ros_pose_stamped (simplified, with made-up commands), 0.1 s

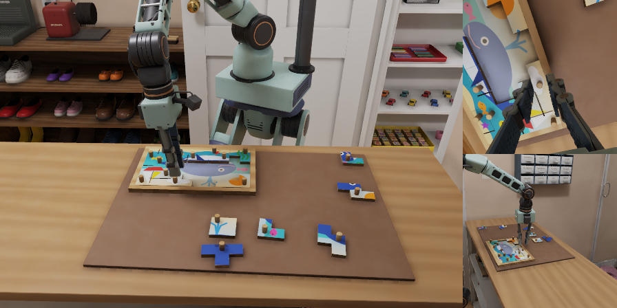R 554 32 79, -4 11 -99, 94 33 0, 24. Base. Camera 1217 507 618, -76 -37 -54, -44 90 0
pose: {position: {x: 0.5538, y: 0.0323, z: 0.0792}, orientation: {x: -0.578, y: -0.814, z: -0.035, w: 0.049}}
gripper: {position: 0.0245}
base: {forward: 0.0000, left: 0.0000, turn_left: 0.000}

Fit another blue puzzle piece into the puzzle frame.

pose: {position: {x: 0.5550, y: 0.0731, z: 0.0847}, orientation: {x: -0.574, y: -0.817, z: -0.030, w: 0.045}}
